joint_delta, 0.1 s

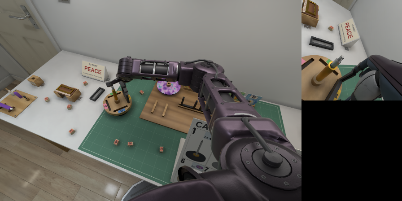R joints 67 36 -79 93 43 -69 60, 574 -108 925, -6 0 -100, 100 3 -6, 51, tips 13 -4 105, 13 81 106, 5 38 52, -9 36 47, -18 35 43. Torso joints 716. Base. Head -26 54. Camera 117 -34 1428, 53 -26 -81, -44 -90 0

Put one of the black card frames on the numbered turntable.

R492502499505481505514485t501512502i500489502m500500500r500500500l500500500 B500500500 E501500
